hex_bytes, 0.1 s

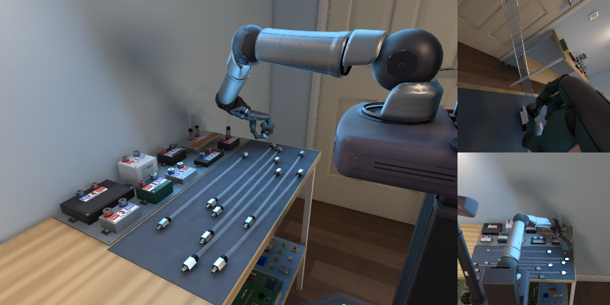R 142 408 1060, 32 93 -18, 89 -23 40, 5, tips 18 32 107, 18 61 109, 6 44 63, -10 41 57, -21 41 52. Base. Camera 451, -1 40 91, 100 3 0

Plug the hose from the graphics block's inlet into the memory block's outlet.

81D7F872A8D8830846FFF800800800800800800800800800800800800800800800800800800
